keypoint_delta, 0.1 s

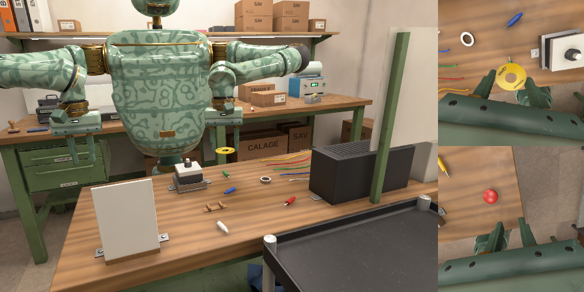R -369 243 662, -1 100 0, -94 -1 -33, 30. L 11 262 775, 1 100 -2, -100 1 7, 59. Camera 361, -1 32 95, 100 3 0

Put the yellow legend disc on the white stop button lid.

L455482481517500511490497480
